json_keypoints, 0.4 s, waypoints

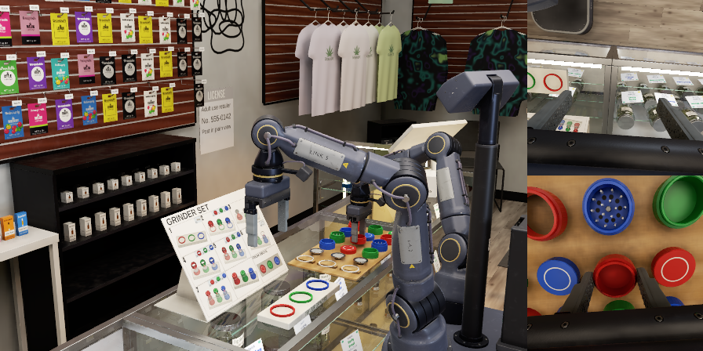R 470 -368 41, 0 0 -100, -1 100 0, 55. L 309 471 324, 0 0 -100, 0 100 0, 110. Base. Camera -368 1510 748, 54 -81 -23, -83 -55 0
{"right": {"points": [469.6, -368.7, 161.0, 470.0, -405.7, 40.8, 469.6, -330.7, 41.2]}, "left": {"points": [309.3, 471.0, 443.7, 309.0, 536.1, 323.7, 309.0, 406.1, 323.6]}, "base": [0.0, 0.0, 0.000]}

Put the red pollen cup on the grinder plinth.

{"right": {"points": [463.7, -309.9, 196.5, 464.3, -342.1, 76.4, 463.8, -276.9, 76.6]}, "left": {"points": [308.8, 471.2, 443.7, 308.8, 536.4, 323.8, 308.8, 406.4, 323.6]}}
